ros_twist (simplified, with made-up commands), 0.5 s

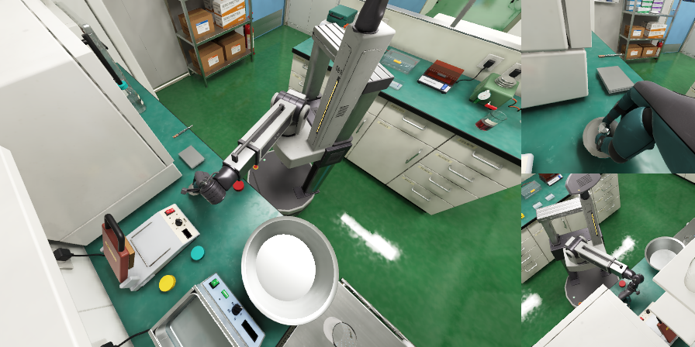R 585 226 901, 53 -10 -84, -19 -98 0, 1, tips 15 31 122, 16 61 122, 7 33 80, -8 30 73, -17 31 64. Camera 408 649 1646, -15 -46 -87, -95 30 0

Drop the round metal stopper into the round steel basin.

twist: {linear: {x: -0.019, y: 0.028, z: 0.097}, angular: {x: 0.00, y: 0.00, z: 0.00}}
gripper: {position: 0.000}
thumb: {thumb_x: 0.000, thumb_y: 0.000, thumb_z: 0.000}
index: {index_x: 0.000, index_y: 0.000, index_z: 0.000}
middle: {middle_x: 0.000, middle_y: -0.002, middle_z: -0.012}
ring: {ring_x: 0.001, ring_y: -0.004, ring_z: -0.012}
little: {little_x: -0.002, little_y: -0.001, little_z: -0.009}
